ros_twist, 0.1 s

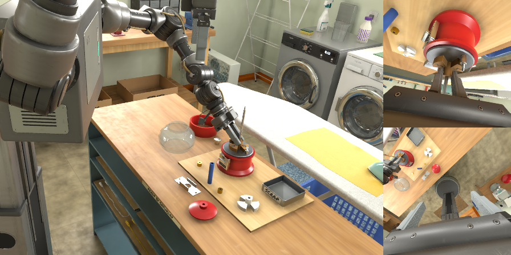R 379 -77 579, 0 0 -100, 0 -100 0, 110. L 605 271 125, 58 -40 -71, 57 82 0, 20. Base. Camera 283 -896 828, 11 87 -49, 99 -7 8

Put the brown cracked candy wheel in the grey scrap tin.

right_twist: {linear: {x: 0.000, y: 0.000, z: 0.000}, angular: {x: 0.00, y: 0.00, z: 0.00}}
right_gripper: {position: 0.110}
left_twist: {linear: {x: 0.001, y: 0.001, z: 0.095}, angular: {x: 0.00, y: 0.00, z: 0.00}}
left_gripper: {position: 0.016}
cmd_vel: {linear: {x: 0.000, y: 0.000}, angular: {z: 0.00}}
